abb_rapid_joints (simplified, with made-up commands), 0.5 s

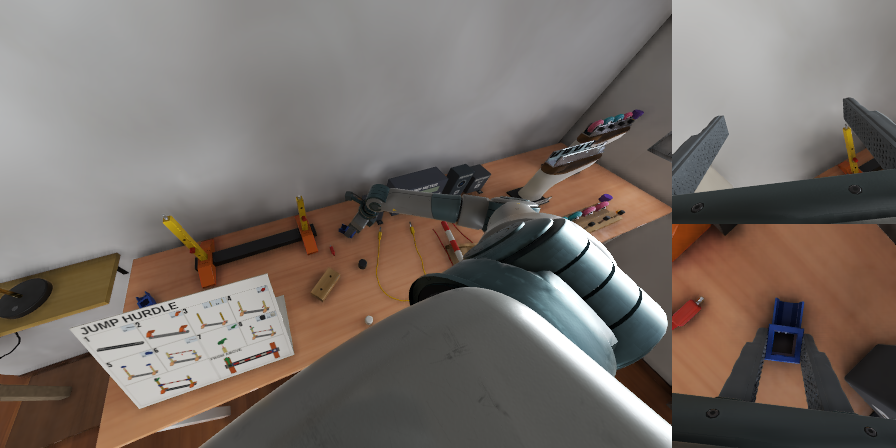R joints 15 58 -40 105 -130 60 11, 527 -398 25, 31 13 -94, 40 -92 0, 35. L joints 0 54 60 123 -74 76 -23, 454 492 617, 83 -54 -13, -55 -82 -16, 128. Torso joints 826. Base. Head -34 53. Camera 114 -42 783, 50 -34 -80, -56 -83 0
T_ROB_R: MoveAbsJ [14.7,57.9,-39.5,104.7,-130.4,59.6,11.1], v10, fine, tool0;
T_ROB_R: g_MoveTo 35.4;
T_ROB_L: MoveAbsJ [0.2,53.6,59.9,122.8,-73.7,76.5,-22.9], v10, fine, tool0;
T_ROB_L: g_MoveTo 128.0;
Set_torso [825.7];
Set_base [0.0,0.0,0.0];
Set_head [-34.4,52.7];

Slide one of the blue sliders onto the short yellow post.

T_ROB_R: MoveAbsJ [15.5,59.1,-38.9,107.1,-129.3,61.7,12.2], v20, fine, tool0;
T_ROB_R: g_MoveTo 25.4;
Set_base [0.0,-0.1,0.0];
Set_head [-34.3,52.7];
